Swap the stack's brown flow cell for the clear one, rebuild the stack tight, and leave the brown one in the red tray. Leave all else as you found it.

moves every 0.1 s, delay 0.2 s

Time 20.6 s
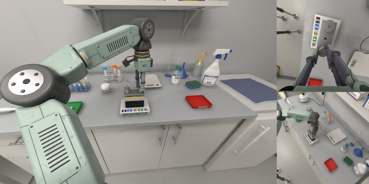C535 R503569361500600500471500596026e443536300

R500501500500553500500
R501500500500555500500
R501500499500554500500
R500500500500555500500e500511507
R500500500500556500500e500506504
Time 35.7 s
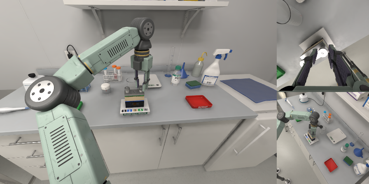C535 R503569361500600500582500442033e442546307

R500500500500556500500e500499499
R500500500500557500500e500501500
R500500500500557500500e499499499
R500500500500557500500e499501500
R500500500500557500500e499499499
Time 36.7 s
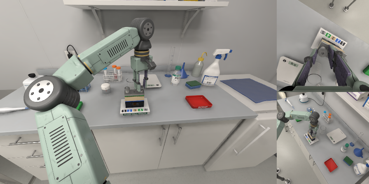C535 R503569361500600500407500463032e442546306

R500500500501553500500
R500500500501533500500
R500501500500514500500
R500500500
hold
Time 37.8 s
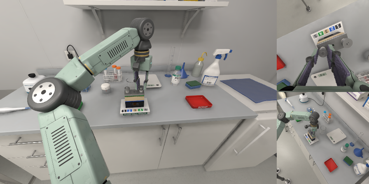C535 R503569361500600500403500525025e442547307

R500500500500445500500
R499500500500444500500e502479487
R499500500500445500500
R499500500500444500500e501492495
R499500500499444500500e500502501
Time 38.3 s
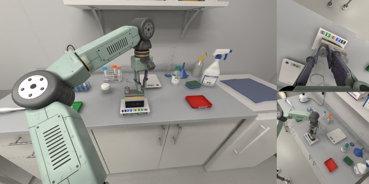C535 R503569361500600501418500442024e442539302

R499500500499445500500e500501501
R499500500500444500500e499503501
R499500499500445500500
R499500499500445500500e500500500
R500500499500445500500e499501501
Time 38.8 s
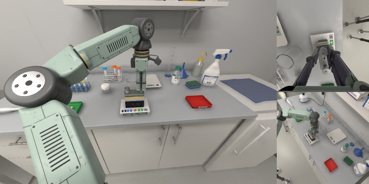C535 R503569361500600500515500401024e443537301

R500500499500445500500e499503502
R500500499500444500500e500498499
R500500499499444500500e500500499
R500500499500444500500e500502501
R500500499500445499500e500501500
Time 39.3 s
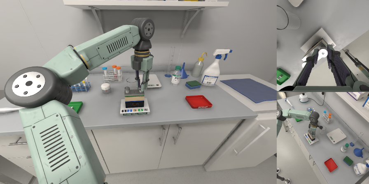C535 R503569361500600501586500449024e442537301

R500500499500445499500e499503501
R500500499500448500500e500499500
R500499500499468500500
R501498500500488500500
R501498500
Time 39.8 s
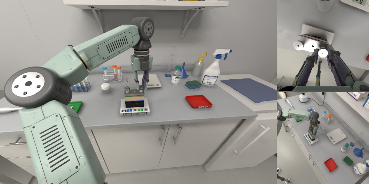C535 R503569361500600501589500545024e442537301

R500498500500500500500
R500498500
hold
hold
R500493500
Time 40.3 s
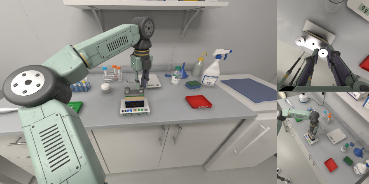C535 R503568361500600500584500554024e443536301

R499486500
R494483498500502500500
R486485497500505500500
R472489495500507500500
R461494494500508500500
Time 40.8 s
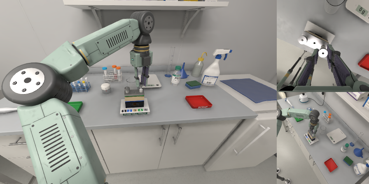C535 R501563361500600500585500552024e443534299

R452501492500509500500
R449508492500509500500
R450517492499510500500
R453525492499510500500
R458533493500510501500
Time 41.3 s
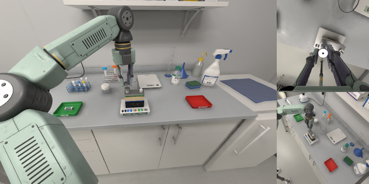C535 R482562357500600501592499540024e432538291

R464537494500509501500e477520479
R467541494500509500500e479517476
R468542495500509500500e480520477
R470542495500509500500e482522480
R475539496500508500500e488511481
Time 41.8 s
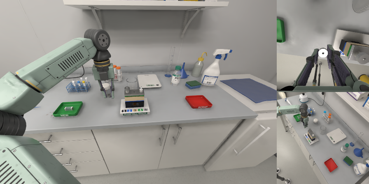C535 R461579353500600500597500523024e419549279

R483533497500507500500e492505484
R491524498500505500500
R497518500
R499514500
R500507500
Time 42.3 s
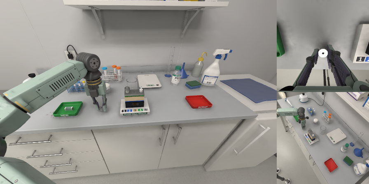C535 R449599351500600500600500509024e412557271

hold
hold
R500500500500500500517
hold
hold
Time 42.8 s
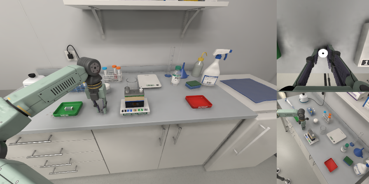C535 R449601351500600500600500509024e412558271

hold
hold
hold
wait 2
R500491500
R500481500500501500500
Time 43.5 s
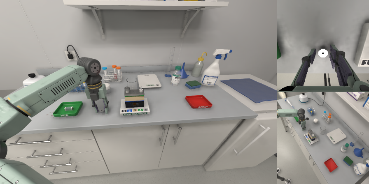C535 R449601351500600500600500509041e412558271

R501475500500507500500
R502474500500516500500
R505476501500530500500
R509479502500542501500e506493508
R512481503500548501500e507490508
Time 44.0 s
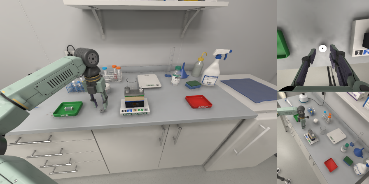C535 R450590351500600500599500486041e414554272

R514481503500549500500e507493511
R518478504500550500500e508495514
R520478504500550500500e511488513
R520478504500549500500e512488513
R518479504500548500500
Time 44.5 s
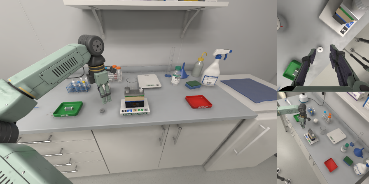C535 R457580353500600500559500419041e417551277

R520479504500550500500e512491514
R521479505500550500500e514489514
R521480504500549500500e513495517
R519483504500549500500e512501519
R518485504500549500500e512496515
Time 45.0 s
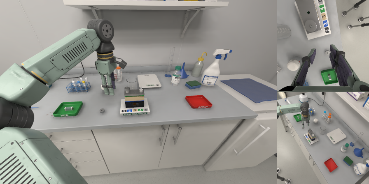C535 R469568356500600500466500406041e425545287

R518486504500550500500e513491510
R519487504500550500500e514488508
R521490505500550500500e514490509
R522494505500549500500e513494511
R520499504501547500500e510499511
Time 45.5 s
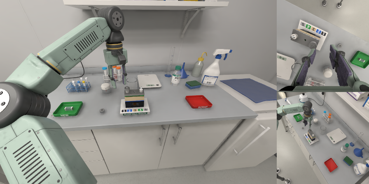C535 R478561358500600500408500460041e430542292

R514505503501544500500e505505509
R507509502500536500500e500509507
R503508501500522500500e499507504
hold
hold
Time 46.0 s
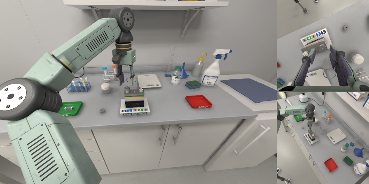C535 R485563359500600500407500536041e434543297

hold
R500508500
R500516500
R499518500
R500514500
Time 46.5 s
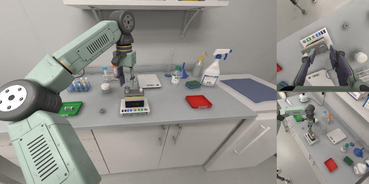C535 R485565359500600500407500536041e434544297

R501507499
hold
R500500500
hold
R500500500500500500474
R500500500
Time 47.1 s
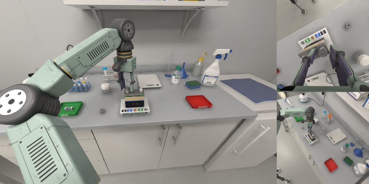C535 R485570359500600500407500536041e432547297

hold
hold
hold
hold
hold
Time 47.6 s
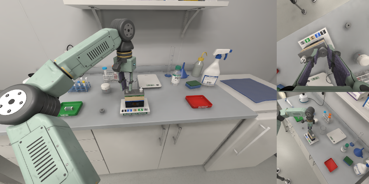C535 R485570359500600500407500536025e432547297

hold
hold
hold
R500500500500492500500
R500500500499483500500
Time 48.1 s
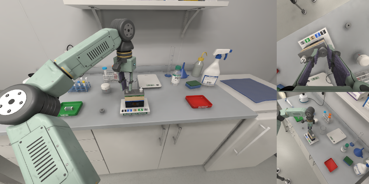C535 R485570359500600500407500536025e432547297

R500500500499473500500
R500500500500465500500
R500500500500456500500
R500500500500450500500
R500500500500446500500e503480487
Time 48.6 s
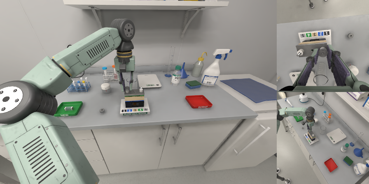C535 R485570359500600500400500493024e432544295

R500500500500445500500e502489493
R500500500500445500500e501496497
R500500500500447500500e500501500
R500500500500445500500e499502502
R500500500500445500500e499500500
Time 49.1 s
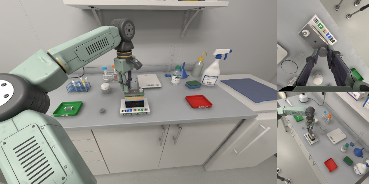C535 R485569359500600500449500414024e433537291

R500500500500446500500e500499500
R500500500500445500500e501498499
R499500500500445500500e500502501
R499500500500447500500e501498499
R500500500500446500500e500500500
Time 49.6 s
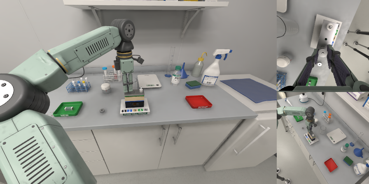C535 R485570359500600500544500410024e433537291

R500500500500446500500e500499500
R500500500500445500500e500501501
R500500500500446500500e499503501
R500500500500445500500e500500500
R500500500500445500500e500499499
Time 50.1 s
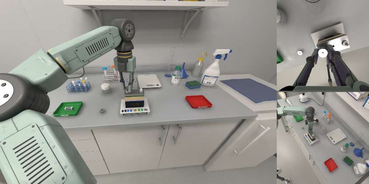C535 R485570359500600500599500486024e433537291

R500500500500445500500e500498498
R500500500500446500500e499502501
R500500500500446500500e499501500
R500500500500445500500e499503501
R500500500500445500500e501498498
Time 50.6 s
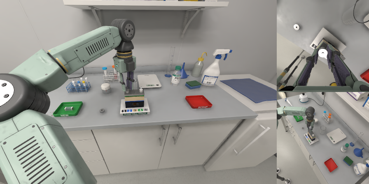C535 R485570359500600500567500575024e433537291

R500500500500446500500e500499499
R500500500500445500500
R500500500500449500500
R500500500500468500500
R500500500500488500500
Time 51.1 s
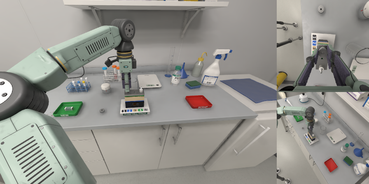C535 R485570359500600500474500597024e434536291

hold
hold
R500500500500502500510
R500500500500507500509
R500500500500525500500e496513507
R500500500500543500500
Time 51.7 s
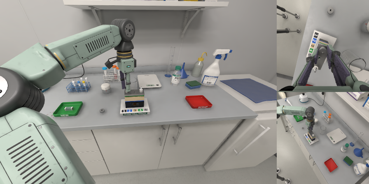C535 R485570359500600500458500591027e435533289

R500501500500552500500
R500500500500554500500
R500500500500554500500
R500500500500554500500
R500500500500554500500e499512508
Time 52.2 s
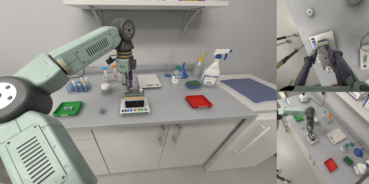C535 R485569359500600500528500596033e433541293

R500500500500554500500e500506505
R500500500500554500500e500500501
R500500500500554500500e500500501
R500500500500554500500e500499499
R500501500500555500500e500500500
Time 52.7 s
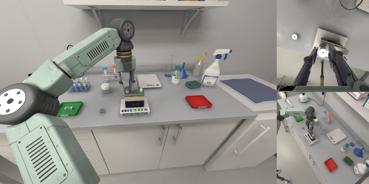C535 R485570359500600500598500521033e432546297

R500500500500555500500e500499499
R500500500500555500500e500501500
R500500500500555500500e500499499
R500500500500555500500e500500500
R500500500500554500500e500499499
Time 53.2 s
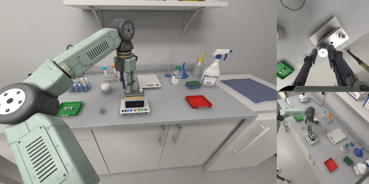C535 R485570359500600500578500438033e432546297

R500500500500555500500e500501500
R500500500500554500500e500499499
R501500500500554500500e500501501
R500500500500554500500e500499500
R500500500500555499500e500501501
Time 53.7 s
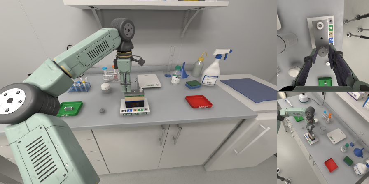C535 R485569359500600500490500401033e432545296

R500500500500554500500e500499499
R500500500500555500500e500500500
R500500500500556500500e500498499
R500500500500554500500e500501500
R500500500500554500500
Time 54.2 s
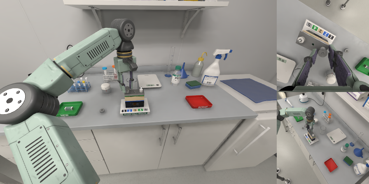C535 R485570359500600500412500453033e432546297

R500500500500551500500
R500500500500533500500
R500500500500513500500
R500500500
hold
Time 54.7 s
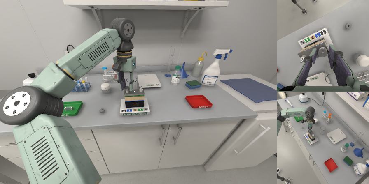C535 R485569359500600500408500538033e432549299

R500500500500499500485
R500500500500498500500
R500500500500493500500
R500500500500475500500
R500500500500457500500e500484490
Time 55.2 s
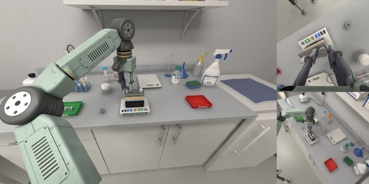C535 R485569359500600500407500538030e432549299

R500500500500448500500
R500500500500446500500
R500500500500446500500
R500500500500446500500
R500500500500445500500e503487492
